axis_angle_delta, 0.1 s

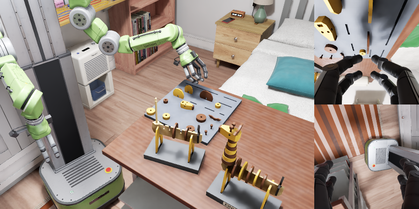R 378 -200 95, -22 1 -98, -98 1 22, 126, tips 18 -74 147, 18 74 147, -18 74 147, -18 -74 147. L 490 541 128, 63 16 -76, -25 97 0, 16, tips 18 16 147, 18 -16 146, -18 -16 146, -18 16 146. Base. Camera 1238 -314 855, -62 48 -62, 63 77 -3

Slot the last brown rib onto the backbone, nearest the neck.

right position: 1.4 0.5 -0.4; rotation: -0.33 0.94 0.06 0.8; thumb: 0.0 0.0 0.0; index: 0.0 0.0 0.0; middle: 0.0 0.0 0.0; ring: 0.0 0.0 0.1
left position: 1.3 0.5 -1.0; rotation: -0.31 0.95 0.05 1.0; index: 0.0 0.0 0.0; middle: 0.0 0.0 0.0; ring: 0.0 0.0 0.0
base: 0.3 -0.2 0.0
